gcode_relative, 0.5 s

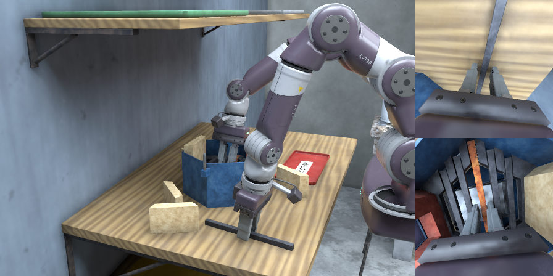R 532 30 78, 8 22 -97, 100 2 9, 18. L 379 253 17, 18 -11 -98, 10 99 -9, 29. Base. Camera 77 1086 513, 42 -86 -29, -90 -44 -1

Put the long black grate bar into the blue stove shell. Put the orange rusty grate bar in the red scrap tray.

T1 G91 G1 X0.1 Y-0.1 Z-0.6 A0.0 B0.0 C0.0 S0.9
T2 G91 G1 X0.0 Y0.5 Z-0.3 A0.0 B0.1 C0.0 S0.8
